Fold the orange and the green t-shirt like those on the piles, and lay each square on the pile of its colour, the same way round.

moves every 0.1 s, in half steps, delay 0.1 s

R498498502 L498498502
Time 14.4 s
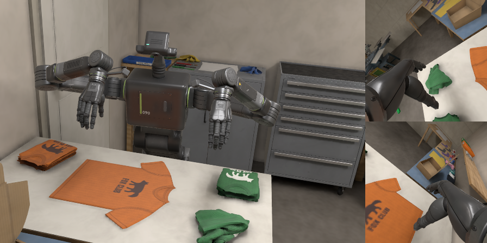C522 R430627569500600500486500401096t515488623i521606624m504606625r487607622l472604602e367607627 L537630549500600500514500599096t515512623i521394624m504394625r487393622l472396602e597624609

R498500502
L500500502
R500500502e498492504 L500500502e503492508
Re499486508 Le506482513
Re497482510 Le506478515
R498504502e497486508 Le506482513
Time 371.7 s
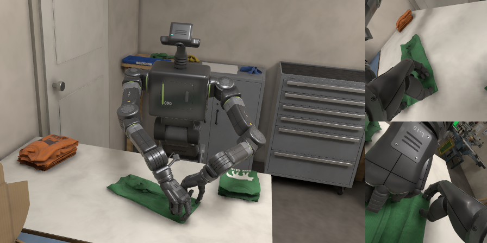C522 R511701533500600499581499441030t515524624i524569625m506569625r490540566l479539560e455641614 L524701559500600499590500456029t515475624i524432625m506431625r490460566l479461560e585657609

hold
Rt501500500m500501501
Li500498501m500498501
hold
Li501497501
Ri501502500 Lm500498502
hold
Rt502500500m500502500 Li500496501m500498502
Lm500497501
Rt501505500i500497500m500496500 Lt500497500i500503500m500504500
Ri500496500 Lt500496500i500505500m500505500
Rt500505500i500496500 L498504502i500506500
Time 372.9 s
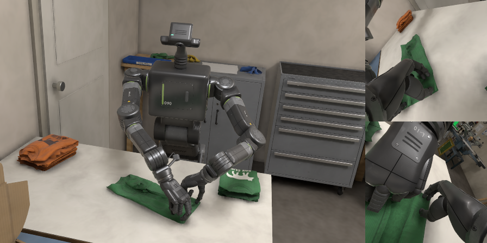C522 R511701533500600499581499441029t515525624i524569625m506569625r490540566l479539560e455641614 L524701559500600499590500456028t515475624i524432626m506432625r490460566l479461560e585657609

Rt500505500i500496500m500495500 Lt500497500i500505500m500505500
Rt500505500i500496500m500495500 Lt500497500i500506500m500505500
Rt500505500i500495500m500495500 Lt500497500i500506500
Rt500506500i500495500m500495500 Lt499497500i500506500m500505500
Rt500506500i500495500m500495500 Lt499496500i500506499m500504500
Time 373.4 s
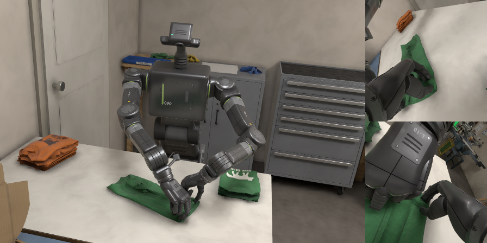C522 R511701533500600499581499441018t515530625i524563625m506562625r490540566l479539560e455641614 L523701559500600499590500456015t516470624i524440626m506439625r490460566l479461560e585657609

Rt500507499i500495500m500495500 L502506502t500496500i500506499m500504500
Rt500508499i500494500m500494500 Lt500496500i500506500m500504500
Rt500508499i500494500m500494500 L502504502t500495500m500504500
Ri500493499m500494499 Lt500495500i499505500m500504501
Rt501507499i499493499m500494499 Lt500494500i499506499m500504501
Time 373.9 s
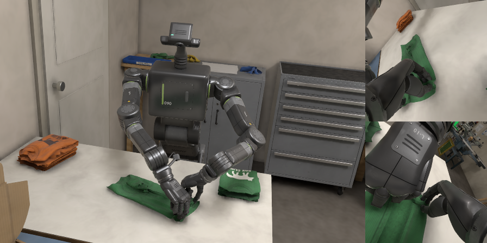C522 R511700533500600499581499441005t514535625i524556626m506555626r490540566l479539560e455641614 L523701559500600499590500456005t515466625i524447626m506445625r490460566l479461560e585657609

Rt501502499i499493499m500493499 Lt500493499m500505500
R496504502i499494499m500496499 Lt500492500m500501500
Rt501509498i499497499m499496498 Lt501487496i498506498m499505497r500500499l500500499
Rt503523493i497492497m499491495r500501498l500500498 Lt503474490i496512495m499512494r500500497l500500497
Rt504534486i496487494m498486492r500500497 Lt505463481i494518491m498518490l501500497
